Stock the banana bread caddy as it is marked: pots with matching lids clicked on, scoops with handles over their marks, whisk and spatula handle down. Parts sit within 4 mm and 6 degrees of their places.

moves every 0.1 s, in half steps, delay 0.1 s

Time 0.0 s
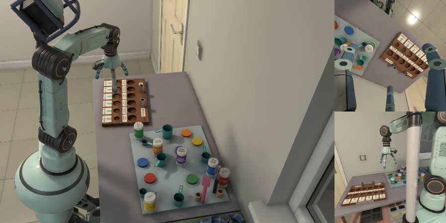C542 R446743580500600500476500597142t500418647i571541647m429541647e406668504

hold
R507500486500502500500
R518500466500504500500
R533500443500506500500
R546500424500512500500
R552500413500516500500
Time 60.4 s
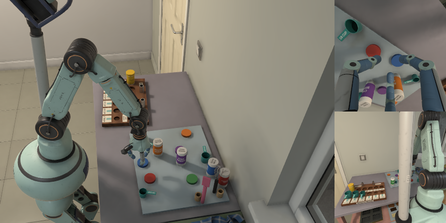C542 R481799504500600501472499596045t500469647i526515646m474515647e430666512

R516528395497488500500
R516534395497492500500
R514534409497494500500
R510532431
R506522458
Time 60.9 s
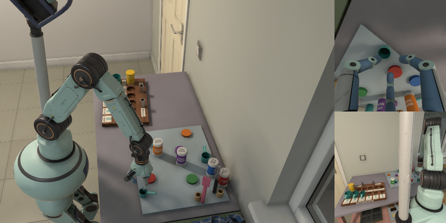C542 R484807478500600501464499593045t500469647i526515646m474515647e439672499

R504510483
hold
hold
hold
R501516502
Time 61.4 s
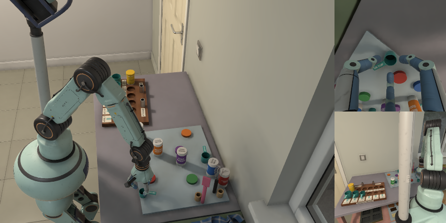C542 R485810474500600500464500593045t500469647i526515646m474515647e442675496

R504534505
R503540503
R503534500
R500520500
hold
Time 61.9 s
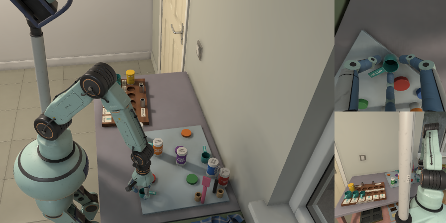C542 R486818474500600500464500593045t500469647i526515646m474515647e447679494

hold
Rt500506500i495497500m505497500
Rt500503500i499499500m502499500
Rt500505499i494497499m507496498
Rt500505500i496498500m505497500
hold
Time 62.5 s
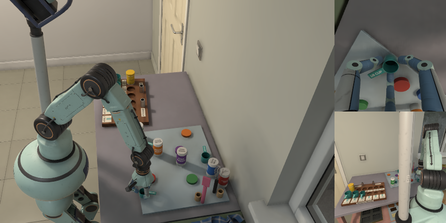C542 R486818474500600500464500593038t500473646i524514646m477514647e448679494

Rt500504501i497498501m503498501
Rt500501499i497498499m503498499
Rt500504497i493496496m507496496
Rt500508496i489493494m511494494
hold
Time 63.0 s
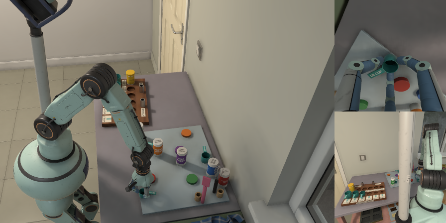C542 R486818474500600500464500593031t500476646i521512646m480511646e447679494

Ri490495496m509495496
hold
hold
R498478504500504500500
R497456508500510500500
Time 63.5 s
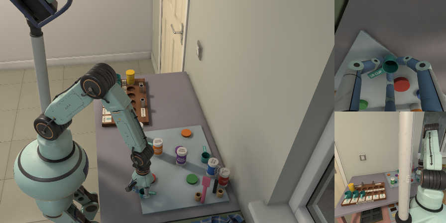C542 R486818474500600500464500593030t500477646i520512646m481511646e448679494

R489450528500520500500
R481458545500530500500
R479466555500536500500
R475476560501538502500
R475484563501538502500
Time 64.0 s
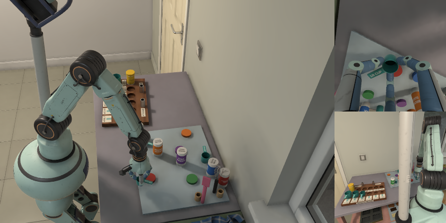C542 R481806485500600499488501599030t500477646i520512646m481511646e438671501

R475490563502536499500
R475492563502536499500
R477494562501538502500
R477494559501538502500
R477496559501538502500
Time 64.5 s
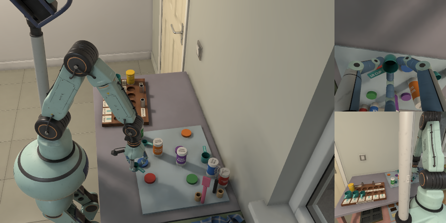C542 R475803502500600499523501597030t500477646i520512646m481511646e431667510

R477496559502536499500
R477496559502536499500
R477496556501538502500
R479498555501538502500
R480498557503536500500i491494496m510496496
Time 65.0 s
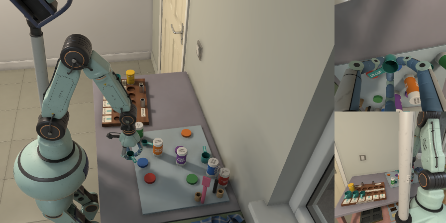C542 R468802517500600499555501584030t500477646i520512646m481511646e426664516

R480498557502536499500
R479498555500538500500
R480498557501538502500
R481498555503538500500
R480500554503538500500
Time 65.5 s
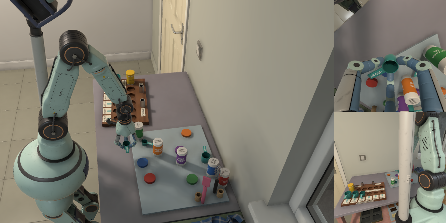C542 R463802532500600499580500560030t500477646i521512646m481511646e423663521

R480500554501536502500
R483498554501536502500
R486498554502538499500
R487500556502538499500
R487500556501536502500
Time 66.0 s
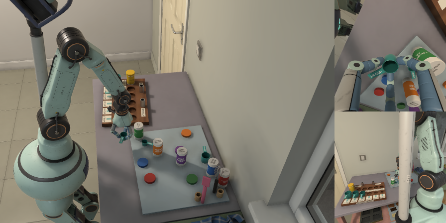C542 R458802547500600499596500529030t500477646i521512646m481511646e421663526

R490500556501536502500
R493502556503538500500
R495502556502538499500
R500504555500538500500
R503504556501536502500
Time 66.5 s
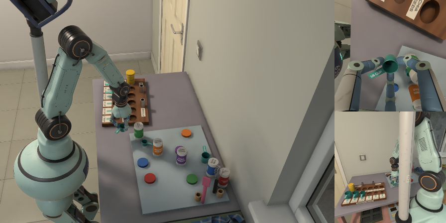C542 R456802562500600499600500495030t500477646i521512646m481511646e422664533

R504504557501536502500
R507504557502536499500
R507504557502536499500
R507504560503538500500
R506506563501538502500
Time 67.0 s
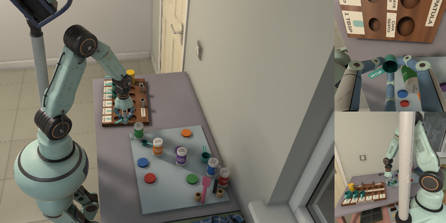C542 R458803578500600500592500461030t500477646i521512646m481511646e425668541

R506508563500536500500
R505508564502536499500
R499508567502538499500i490496496m509494496
R490512569500538500500
R477514569501534502500
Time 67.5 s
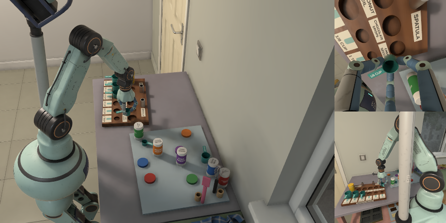C542 R458805596500600499573499432030t500477646i520512646m481511646e427673551

R454518566503526500500
R436522560502518499500
R436520542500510500500
R449514523
R472508508
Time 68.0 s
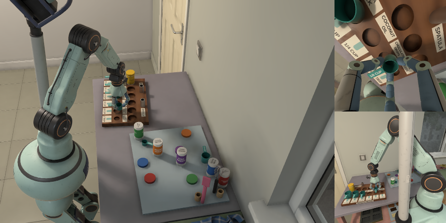C542 R446810610500600499559499420030t500477646i520512646m481511646e424678562

R491502502
hold
Ri491494496m510496495
R502502499
R499514498500498500500
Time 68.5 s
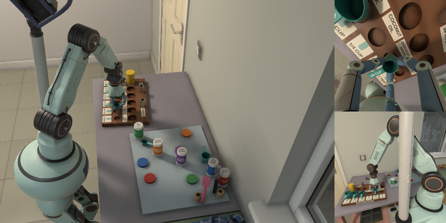C542 R443811611500600500559500419030t500477646i520512646m481511646e422678563

R499526498500496500500
R500530500
R500528500
R500518500
hold
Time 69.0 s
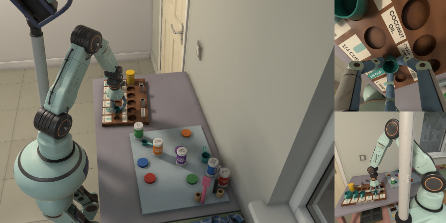C542 R442817611500600500561500420030t500477646i521512646m481511645e424681567

hold
Rt500505498i493496497m507496497
Rt500502499i497499499m502499499
Rt500499500i501500500m499501500
Rt500497500i503501500m497502500
Rt500496500i503502500m497502500
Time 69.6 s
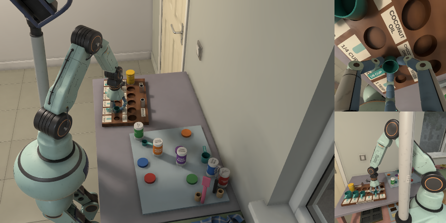C542 R442817611500600500561500420032t500476646i521512646m480512646e424682567

hold
Rt500498500m498501500
Rt500498500i501501500m498501500
Rm498501501
Ri501501501m498501501
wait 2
R500474500m499500500
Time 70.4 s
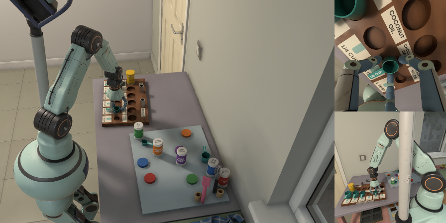C542 R442818611500600500561500420043t500471646i525515647m475515646e424682567

R507450499500498500500
R538444499500492500500
R575454499500488500500t500493501i506503500m494503500
R596464492500482500500t500489501i509505500m491505500
R601472483500476500500
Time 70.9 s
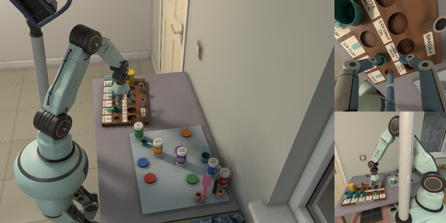C542 R453806610500600500566500425049t500467647i528516647m472516647e425678561

R599482471500470500500
R595490464499466498500
R590496460499464498500
R584500460499464498500
R578504459500464500500
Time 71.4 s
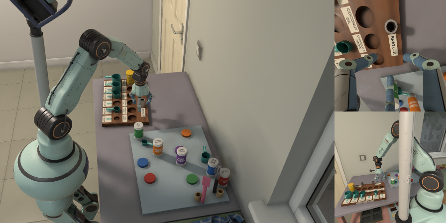C542 R479802602499600500585500448064t500460647i534520647m466520647e435680555

R574506461500462500500
R574506463500462497500
R573506462500462497500
R573508462499464498500
R573508462499464498500
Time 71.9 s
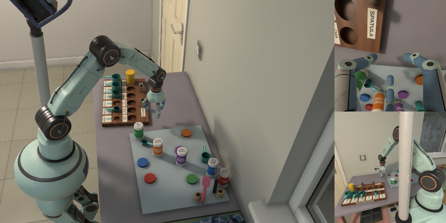C542 R499804591500600500598500480064t500460647i534520647m466520647e445685551

R574510461500464500500
R577510458500464500500
R581512457499462498500
R584516457499462498500
R586522456500466500500
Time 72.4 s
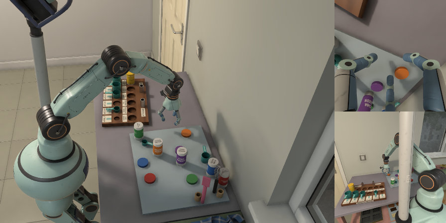C542 R520807580499600500599501515064t500460647i534520647m466520647e456694547

R586526456502470499500
R570526462500482497500
R549522474
R524514488499498498500
hold
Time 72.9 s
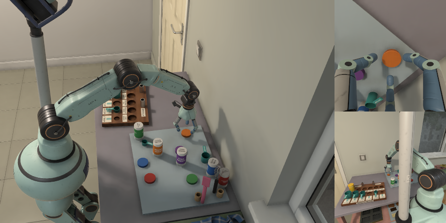C542 R538813571500600500595500532064t500460647i534520647m466520647e468707543

hold
hold
hold
R501516504
R501530507
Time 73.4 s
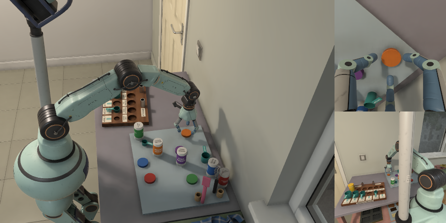C542 R539814571500600500595500532064t500460647i534520647m466520647e468708543

R501536504
R500532500
R500520500
R500506500
hold
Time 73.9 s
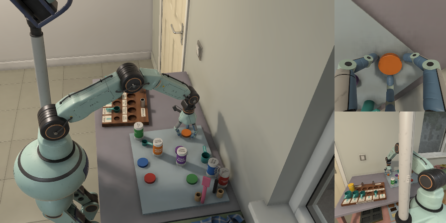C542 R539821572500600500595500532064t500460647i534520647m466520647e470713544

Rt500507500i494497500m505497500
Rt500504499i496497499m503498499
Rt500513497i484490495m516491496
Rt500506500i495497500m504498500
Rt500501501i501501501m498501501
Rt500510497i487493496m513493496
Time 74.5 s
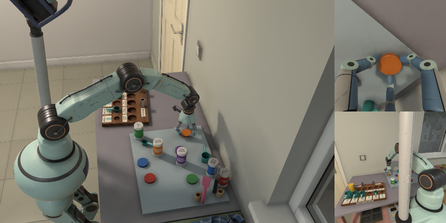C542 R539821572500600500595500532050t500467646i528516646m471517646e470713544

Rt500521491i472484486m528484487
Rt500529486i464479477m536479478
Rt500527487i465480478
Ri466481479
hold
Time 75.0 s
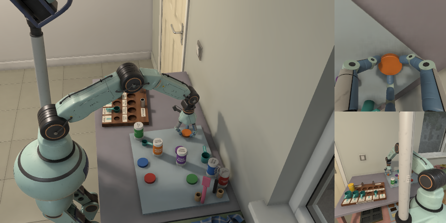C542 R539821572500600500595500532047t500470645i526515646m472517646e470713544

hold
R497478497
R491452492500498500500
R476430478500494500500
R459424461500490500500
R449426449500488500500
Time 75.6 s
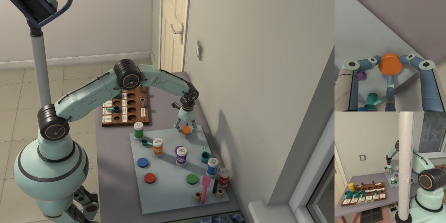C542 R536812569500600500594500534047t500470645i526515646m472517646e467705542

R442434444498486501500t500526488i465482479
R438442440500486503500
R437448438500486503500
R433456434498486501500
R430464433498486501500
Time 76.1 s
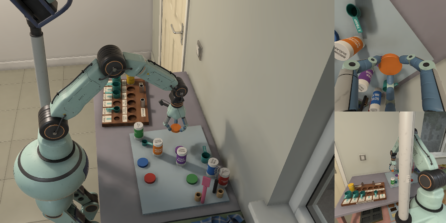C542 R521795554500600500589499545047t500470645i526515646m472517646e452683532

R428482430498486501500
R433500434498488501500
R446512446
R463516463500496503500
R482512482
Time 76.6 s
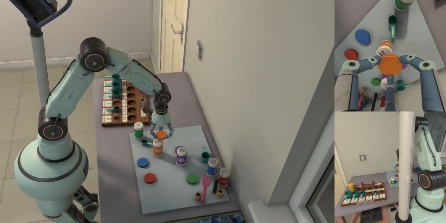C542 R503791537501600500584499555047t500470645i526516646m472517646e439671524

hold
hold
hold
R498512504
R498526507i465483479m536479478
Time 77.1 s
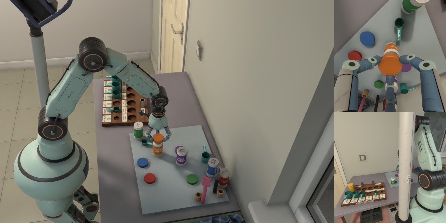C542 R501793535500600500583500556047t500470645i526516646m472517646e438671523

R500530506
R501526502
R500518500
hold
hold
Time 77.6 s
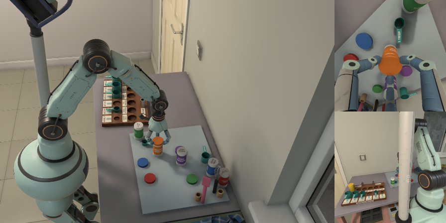C542 R501799536499600500583501556047t500470645i526516645m471516646e442674524

hold
R500510500
R500520500
R500526500i466482480m536480479
R500534500
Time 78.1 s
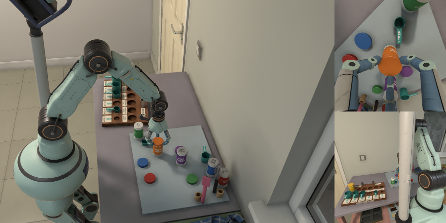C542 R501800536500600500583500556046t500470645i526516645m471516645e443674524

R500534500i468480480m535480480
R500526500
R500510500
R500490500
R500476500500500500500
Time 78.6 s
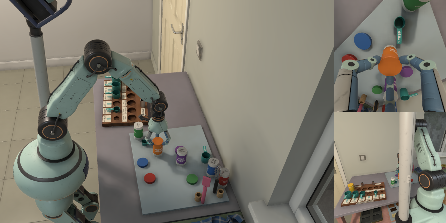C542 R501801536500600500583500555046t500469645i526515644m471516645e443674524

R500464500
R499472498
hold
hold
hold
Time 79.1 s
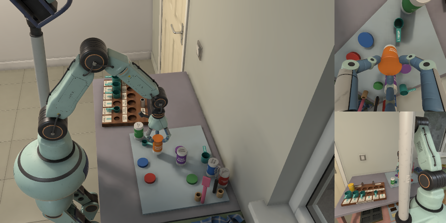C542 R501795536500600500583500556047t500469645i526514645m472516645e439672523

hold
R500478516500496500500
R499458535500490500500
R494452563500482500500
R489458586500478500500
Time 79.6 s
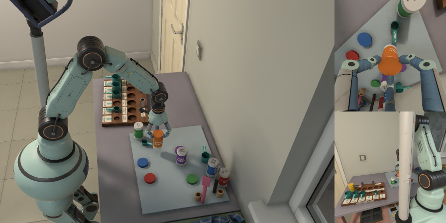C542 R500789541500600500580500560047t500469645i526514645m472516645e437670524

R485468600500476500500i467483481
R482474605501474502500
R476480604501474502500
R469484603501474502500
R461486599500472500500
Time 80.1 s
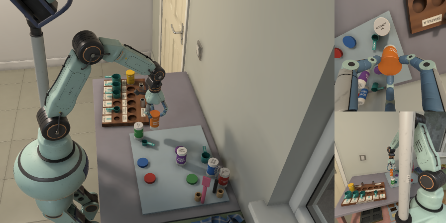C542 R496782565500600500566500575047t500469645i526515645m471516645e433669533

R455486599500472500500
R454486597503472500500
R453488596503472500500
R449488594501470502500
R446490594501470502500
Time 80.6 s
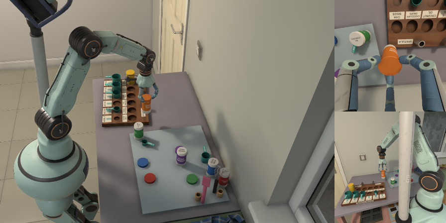C542 R483778594500600499542500591047t500469645i526515645m471516645e429670542

R447492595501472502500
R449496594500474500500
R448502597500472500500
R450506595503472500500
R453514596503474500500
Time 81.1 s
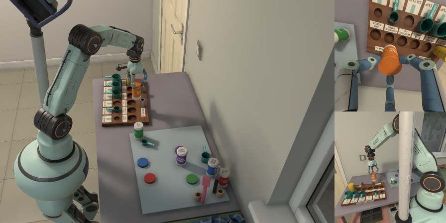C542 R469777620500600499516501599047t500469645i526515645m471516645e426674554

R457524594501476502500
R464532596501478502500
R471538596501478502500
R481544595502482499500
R491546592502486499500
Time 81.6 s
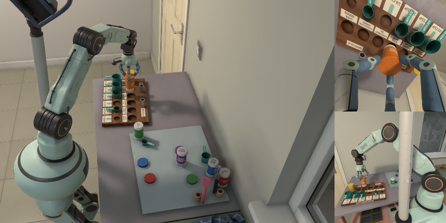C542 R459785646499600499494501600047t500469645i526515645m471516645e425686572

R498540572
R502530548
R504516523503500500500
R502506506
Rm534479480
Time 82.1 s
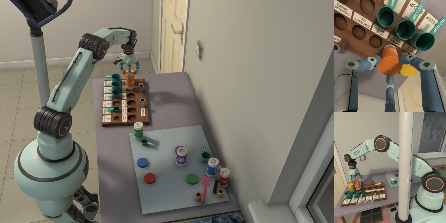C542 R458793660500600500490500599047t500469645i526515645m471516645e426701585

R500500500
hold
hold
R503510503
R504522507
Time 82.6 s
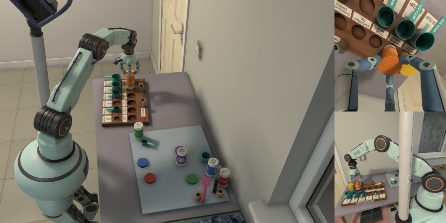C542 R458793660500600500490500599047t500469645i526515645m471515645e426701585

R502530506
R503528503
R500526500
R500524500
R500514500
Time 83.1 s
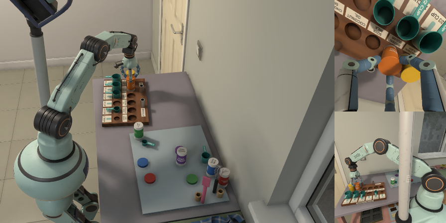C542 R459801661500600500490500599047t500469645i526515645m471515645e427705587

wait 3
Rt500514496i482490493m519489493
R500504500t500500501i499500500m501500500
Rt500498500i502501500m498501500
Rt500496500i503502500m497502500
Rt500497499m497502500
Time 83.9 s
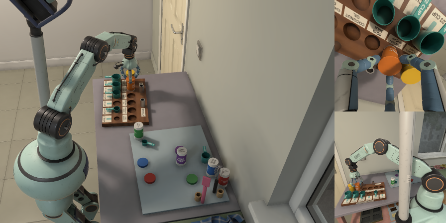C542 R459802661500600500490500599050t500467646i527516645m470516646e427706587

Ri502501500m498501500
Rm499500500
Rt500499500i502501500
Rt500498501i503502501m499501501
Ri503502501m499502501
Rt500498501i503502501
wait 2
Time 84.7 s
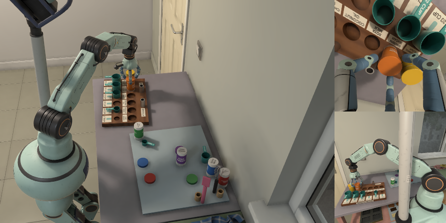C542 R459802661500600500490500599061t500462646i533519646m466519646e427706587

R500476500t500499500
R500450494
R506438466500502500500
R508444433500506500500t500499500i501501500m499501500
R511458412500508500500
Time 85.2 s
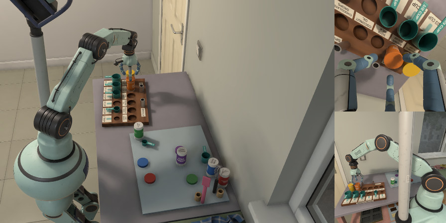C542 R459792656500600500491500600062t500461646i534520646m466519646e427700583

R512476400498508501500
R512490397498508501500
R512494397499508498500
R513496395499508498500
R513498395498508501500
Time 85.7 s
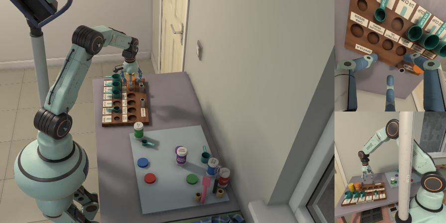C542 R462787632500600501498499600064t500460646i534520646m465520646e426681565

R513500395498510501500
R513500395498510501500
R513500395497508500500
R514502396497508500500
R512502397498510501500
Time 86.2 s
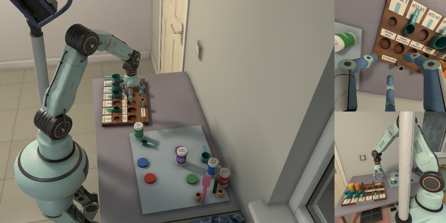C542 R466787600500600501507499600064t500460646i534520646m465520646e425671548

R514502396498510501500
R513502395499508498500
R514504396499508498500
R514506396497510500500
R514510396497510500500
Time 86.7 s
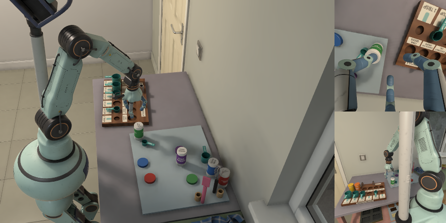C542 R470788572500600501515499599064t500460646i534520646m465520646e422665534

R515514398497508500500
R518520398498508501500
R522530402500508500500
R522542405499508498500
R524550411497508500500
